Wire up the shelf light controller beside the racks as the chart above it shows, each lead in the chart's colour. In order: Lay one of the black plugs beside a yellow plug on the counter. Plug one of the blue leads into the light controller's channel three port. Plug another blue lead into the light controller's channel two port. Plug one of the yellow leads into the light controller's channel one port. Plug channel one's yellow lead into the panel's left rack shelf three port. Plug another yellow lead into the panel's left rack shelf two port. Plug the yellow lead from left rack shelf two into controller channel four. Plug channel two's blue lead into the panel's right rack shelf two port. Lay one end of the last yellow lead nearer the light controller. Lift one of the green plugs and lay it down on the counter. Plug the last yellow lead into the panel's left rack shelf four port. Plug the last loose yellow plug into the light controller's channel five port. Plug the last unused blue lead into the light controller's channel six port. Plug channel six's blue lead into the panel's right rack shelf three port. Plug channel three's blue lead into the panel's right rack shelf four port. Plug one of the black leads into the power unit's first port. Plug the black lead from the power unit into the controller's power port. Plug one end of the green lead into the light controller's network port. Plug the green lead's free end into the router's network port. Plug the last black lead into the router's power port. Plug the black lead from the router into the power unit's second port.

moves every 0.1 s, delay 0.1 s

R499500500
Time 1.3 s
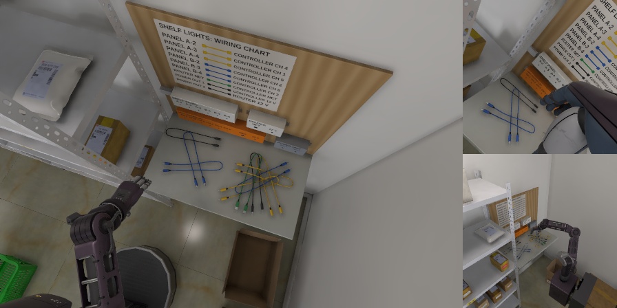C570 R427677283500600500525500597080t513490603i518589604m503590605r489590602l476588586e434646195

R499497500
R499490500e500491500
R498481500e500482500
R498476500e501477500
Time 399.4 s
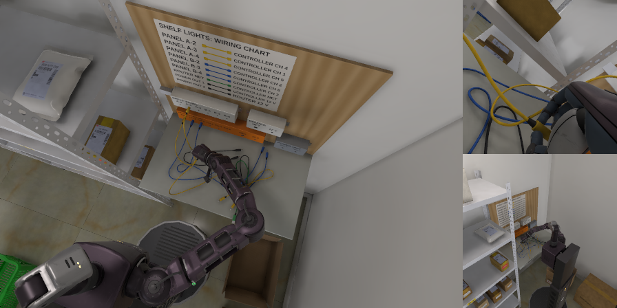C570 R465760340489598518425480562002t514528591i515548591m505537554r491535548l482535544e512696262

R524550515486519494500
R518539514489514494500
R511524510493508495500
R505511505497504497500
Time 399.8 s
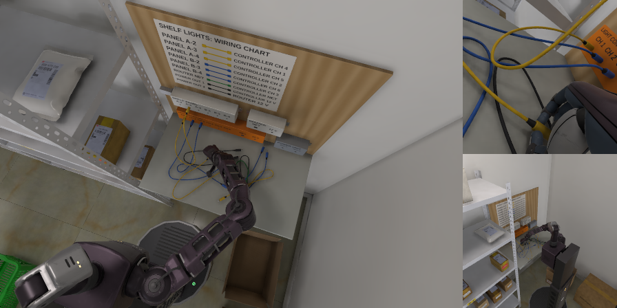C570 R475778345497600502440497580002t514528591i515548591m505537554r491535548l482535544e505701270

hold
R500499500500500499500
R499498500500500499500
hold
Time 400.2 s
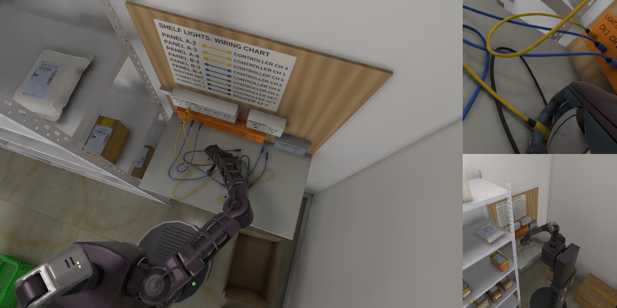C570 R476780346499600500442499581002t514528591i515548591m505537554r491535548l482535544e503702273

hold
hold
Rt500502499i500498499
Rt501500500i500499500
Rt500498500i500502500
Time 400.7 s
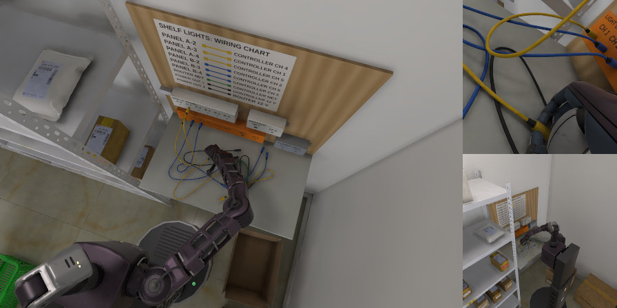C570 R476780346500600500442500581002t514528591i515548591m505537554r491535548l482535544e503702273

Rt500496501i500504500
Rt499493501i499508500m500500502r500500502l500500501
Rt500495500i499507500m500499505l500498502
Rt500498499m500500505r500499505l500499502
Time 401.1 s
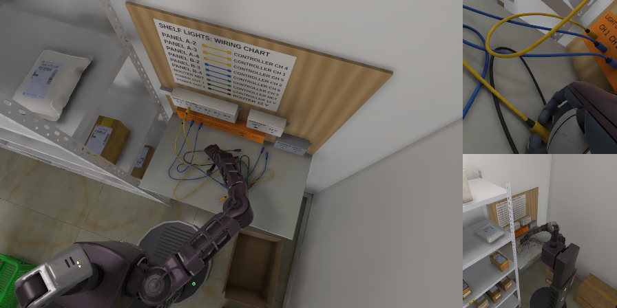C570 R476780346500600500442500581011t514522592i515554592m505537555r491535549l482535544e503702273

Rm500500505r500500503l501498503
R499496499m500500504r500500503
R499490499r500500502l501499503
R498486499500498498500
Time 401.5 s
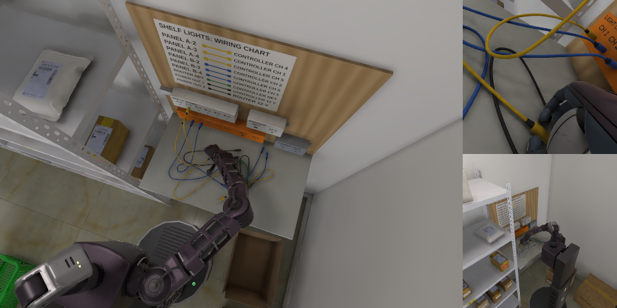C570 R476779346500600500442500581012t514522590i514557592m505537561r491535553l482533547e503701273

R497487498501495494500r500500502
R496486496502492488500r500500501l500500501
R494482495502490481500
R495482496502491482500r500499501e490465510
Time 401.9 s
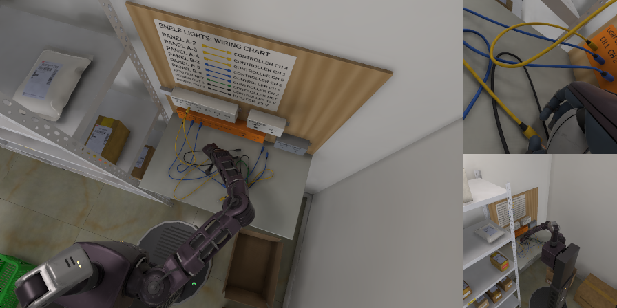C570 R476774345511599502436505577012t514522590i514557592m505537562r491534555l482532549e503695273

R497489498501495490500e495483504
Re500498500
hold
hold
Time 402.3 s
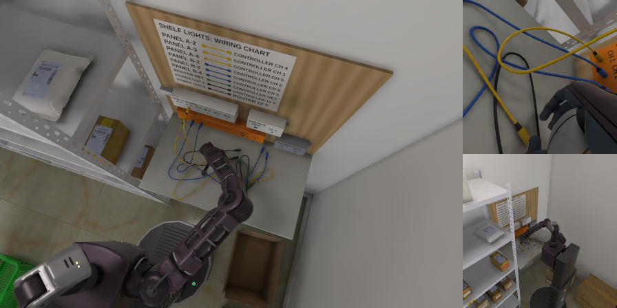C570 R475770344523597504432513573012t514522590i514557592m505537562r491533556l482532549e501686276

hold
Rt501498504i499503505
Rt501490511i498513512
Rt501477514i498524513
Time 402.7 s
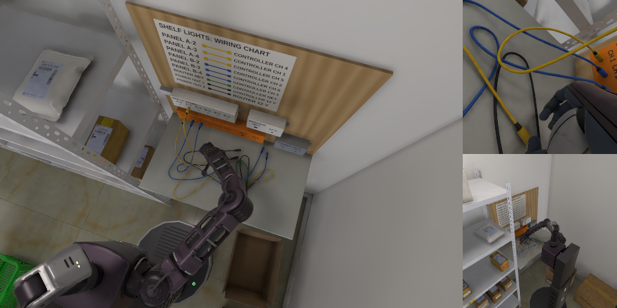C570 R475770344523597504432513573015t514520593i514559595m505537562r491533556l482532549e501686276

Rt499474509i499524507
Rt499479502i501518500
Rt498489499
Rt499494499
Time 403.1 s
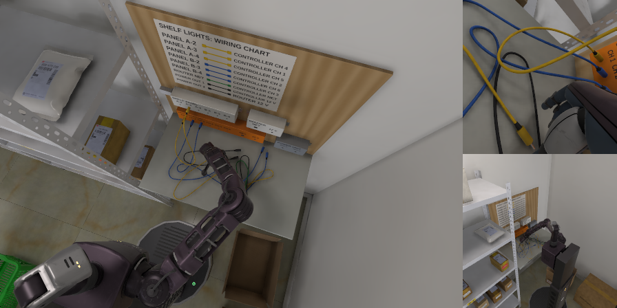C570 R475770344523597504432513573056t514493604i512587604m505537562r491533556l482532549e501686276

hold
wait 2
R497494498504498490500t500505501i500492501e494486504
R496488497508495482500t500511501i500484501e494481503
R494487497513496480500t500515501i500485501e503494496
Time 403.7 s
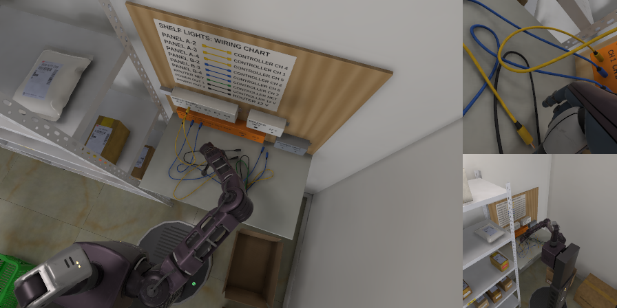C570 R475769344527596506432515572058t513491604i513587604m505537562r491533556l482532549e500684277

R495491498517499482500t500512500i500487500e515518487
R498498500521503485500t500512500i500487500e519537484
R499504501524505489500t500513500i500488500
R499509501523506494500t500512500i500489500
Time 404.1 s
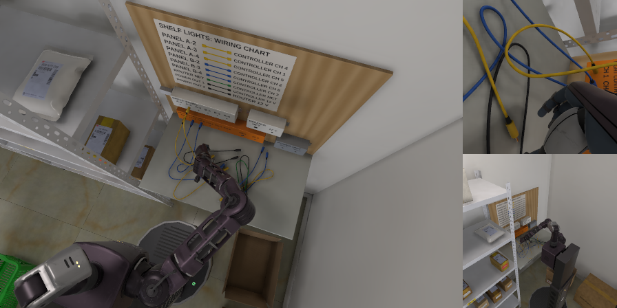C570 R474766344550583525435517574033t513506605i513568605m505537562r491533556l482532549e504688273

R498511500519505497500t500510500i500495500
R499508499512504499500t500502500i500499500
Rt500508498i501489497m500500499r500500499l500501500
Rt500503500i500498500m499500500
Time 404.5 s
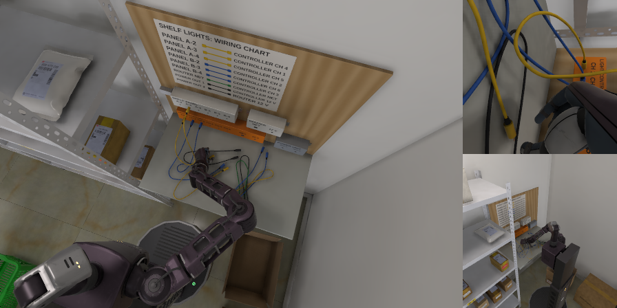C570 R475769345557572541441500581016t513519605i513559605m506537562r491533556l482532549e506703269

Rt500512497i501490497m500500499
Rt499500501i499504502m500500501l500500501
R499502499501500500500t501508498i501493498m500500499l501500500
R499510498503500501500t500496501i499505501m500500501l500500501
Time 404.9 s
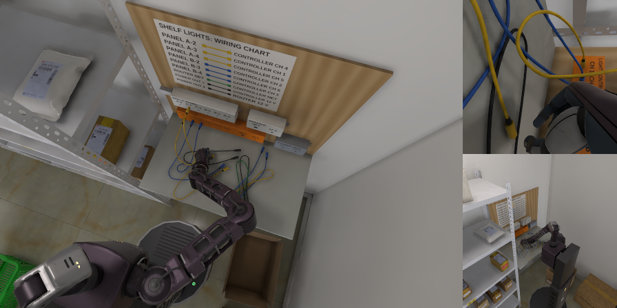C570 R475769345557571541442499581005t513526603i514551604m505537562r491533555l482533550e506704268

R500518497505500502500i499504501
R500519497504500502500
R500514499
R499510500
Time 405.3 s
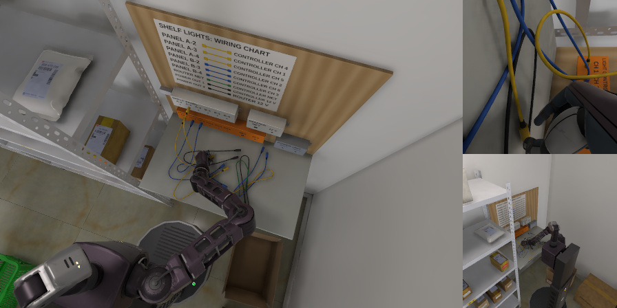C570 R475775344555570545442494581010t513523604i513556605m505537562r492533555l482533550e506710266

R498507500e499502501
R498504499e500499501
Rt501499501
Rt503499501
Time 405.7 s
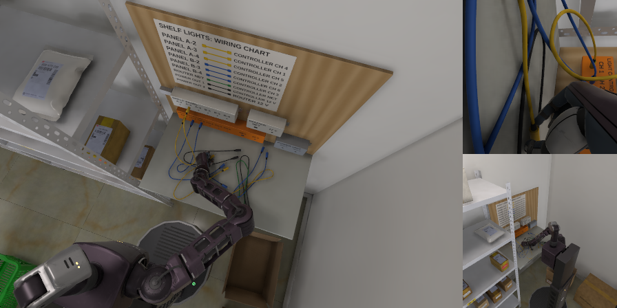C570 R475777344555570545442494581011t510523604i513556606m505537563r492533555l482533550e506711267

Rt504498501
hold
Rt505498501
R500502500t506498501
Rt504504501i501494500
Rt503505500
Rt503506500i501493500
Rt503507499i501492499
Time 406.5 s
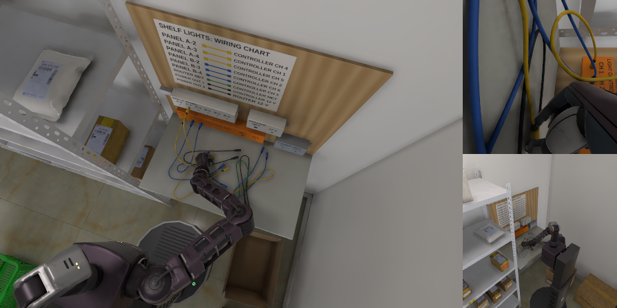C570 R475777344556570545442494581008t510524605i513554606m505537563r492533555l482533550e505711267

Rt502506500i501492500
Rt502505500i501492499
R500503500t502503499i501494498
Rt503507497i502490496m500500498r500501499l501500498
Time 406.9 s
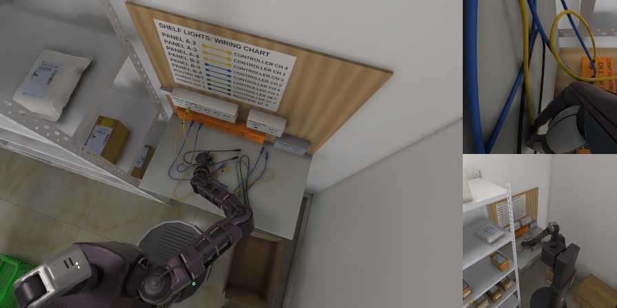C570 R475777344555570545442494581002t511529605i513550607m505537563r492533555l482533550e506711267

R500503500500500500500t503509497i502489496m500500497r500500497
Ri502488496
R500502499m500500497r500500498l500500498
R500500499i502488496r500500498l500500498
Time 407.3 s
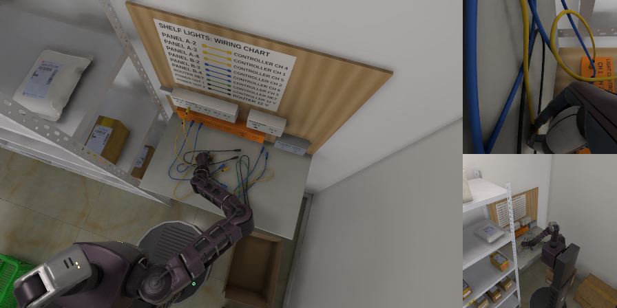C570 R474777345555570546442493581001t511530604i513550606m505537560r492534553l482533549e506711267

R500499499
Rm500500497r500500498l501500498
Rt502508498i502490497r500500498
R499499500t501505499i501493498r500501498l500501498
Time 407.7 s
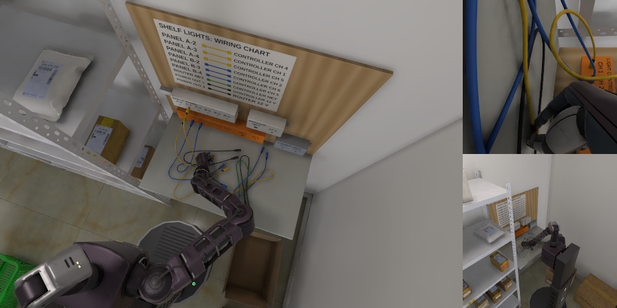C570 R475777344555570545442493581001t511529604i513549606m505537558r492534551l482533546e506711267

Rr500501499l500501499
Rr500501500
Rt501507498m500500501r500501501l500500501
R499498500
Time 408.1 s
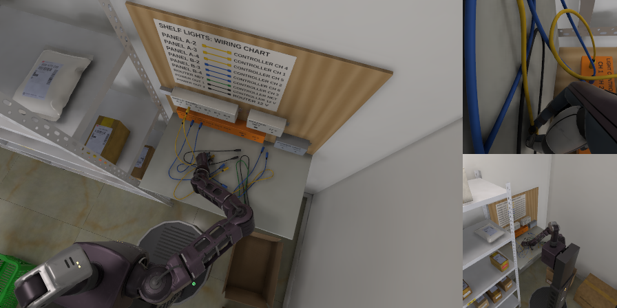C570 R475777344555570545442493581002t511528605i513549606m505537556r492534549l482534545e506711267

R499496500
R497488499499498500500
R494477497498494498500
R490464497497492497500
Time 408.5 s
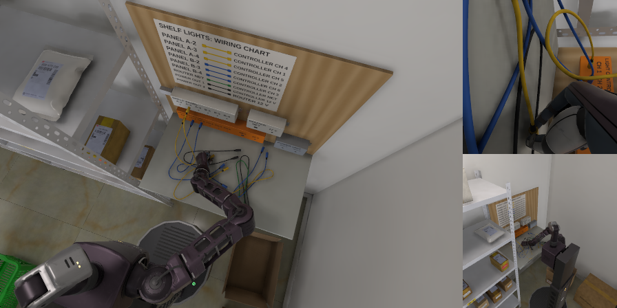C570 R475775344555570545441494581001t511529605i513549606m505537557r492535550l482534546e506710267

R486453496497492497500e506460502
R482447497497492497500
R480445498498492497500
R478444501498493497500t502507498i501491497
